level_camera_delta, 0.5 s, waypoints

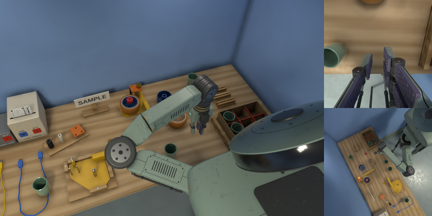R 169 907 662, 0 100 1, 94 -1 35, 20. Base. Camera 1031, 2 76 65, 100 -3 0

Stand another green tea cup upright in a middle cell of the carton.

R424521452499500501500 B500500500
